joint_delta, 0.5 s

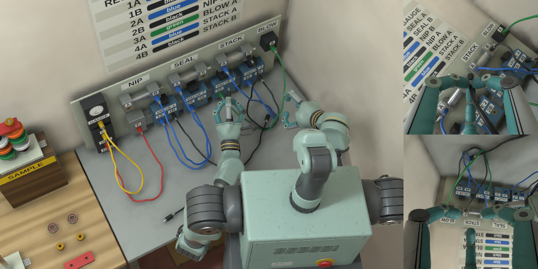R joints 13 5 -14 127 49 -99 -42, 521 -80 239, 73 40 -56, -26 91 31, 41, tips 0 -28 132, 25 15 132, -24 14 132. L joints 4 8 -28 95 68 32 -15, 572 116 220, 97 -4 24, 7 -91 -41, 5, tips 0 10 133, 10 -5 133, -9 -5 134. Torso joints 509. Base. Camera -473 249 1761, 51 -2 -86, -5 -100 -1

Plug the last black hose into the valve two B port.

R500500500500500500500501t500500500i500500500m500500500 L497442534440520539488495t500488491i484509486m518510485 B500500500
